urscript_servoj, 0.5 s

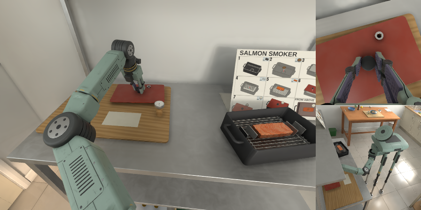R joints -53 92 68 70 96 90 -1, 887 184 56, 35 -10 -93, -27 -96 0, 33. Torso joints 573. Base. Head 6 38. Camera 243 9 455, 78 8 -62, 11 -99 0
servoj([-0.9298, 1.6115, 1.1914, 1.2230, 1.6694, 1.5706, -0.0135])
rq_move(186)
set_torso([0.573])
set_base([0.000, 0.000, 0.0000])
set_head([0.1064, 0.6642])

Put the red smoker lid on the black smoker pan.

servoj([-0.8926, 1.7587, 1.1197, 1.1786, 1.5872, 1.6799, -0.0615])
rq_move(213)
set_base([0.000, 0.000, 0.0004])
